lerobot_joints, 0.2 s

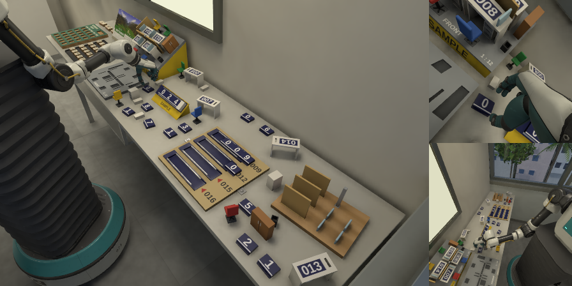R joints 15 3 73 -13 -54 28, 528 -295 59, 0 0 -100, 92 -40 0, 45, tips 15 17 124, 24 77 126, 7 77 125, -10 40 66, -21 39 59. Torso joints 458. Base. Camera -499 -1023 754, 69 26 -68, 34 -94 -1
{"j1.pos": 15.0, "j2.pos": 3.3, "j3.pos": 73.1, "j4.pos": -13.1, "j5.pos": -54.4, "j6.pos": 27.8, "grip.pos": 47, "thumb_x.pos": 14.7, "thumb_y.pos": 16.6, "thumb_z.pos": 124.2, "index_x.pos": 23.8, "index_y.pos": 76.8, "index_z.pos": 125.5, "middle_x.pos": 6.6, "middle_y.pos": 77.3, "middle_z.pos": 125.5, "ring_x.pos": -9.9, "ring_y.pos": 40.4, "ring_z.pos": 65.8, "little_x.pos": -21.2, "little_y.pos": 39.5, "little_z.pos": 59.2, "t1.pos": 457.5, "forward.pos": 0.0, "left.pos": 0.0, "turn_left.pos": 0.0}

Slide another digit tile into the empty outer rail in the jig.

{"j1.pos": 15.1, "j2.pos": 3.1, "j3.pos": 70.0, "j4.pos": -14.0, "j5.pos": -51.4, "j6.pos": 28.9, "grip.pos": 47, "thumb_x.pos": 14.6, "thumb_y.pos": 16.9, "thumb_z.pos": 124.2, "index_x.pos": 23.8, "index_y.pos": 77.6, "index_z.pos": 125.5, "middle_x.pos": 6.6, "middle_y.pos": 77.6, "middle_z.pos": 125.4, "ring_x.pos": -9.9, "ring_y.pos": 40.4, "ring_z.pos": 65.6, "little_x.pos": -20.9, "little_y.pos": 39.5, "little_z.pos": 59.2, "t1.pos": 457.5, "forward.pos": 0.0, "left.pos": -0.1, "turn_left.pos": 0.0}
